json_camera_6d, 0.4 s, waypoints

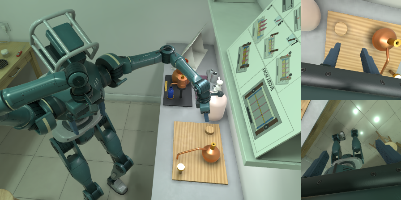R -219 78 845, 1 73 68, -66 52 -55, 110. L 306 86 1270, 26 73 63, -15 68 -72, 48. Base. Camera 1117, -1 -73 -68
{"right": {"position": [-0.219, 0.078, 0.845], "rotation": [0.754, 0.441, -0.487, -0.657, 0.518, -0.549], "gripper": 0.110}, "left": {"position": [0.306, 0.086, 1.270], "rotation": [0.955, -0.092, -0.283, -0.148, 0.679, -0.719], "gripper": 0.048}, "base": [0.000, 0.000, 0.000]}

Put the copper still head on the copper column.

{"right": {"position": [-0.219, 0.078, 0.846], "rotation": [0.754, 0.441, -0.487, -0.657, 0.518, -0.548], "gripper": 0.110}, "left": {"position": [0.326, 0.203, 1.184], "rotation": [0.913, 0.015, -0.408, -0.320, 0.646, -0.693], "gripper": 0.048}, "base": [0.000, 0.000, 0.000]}
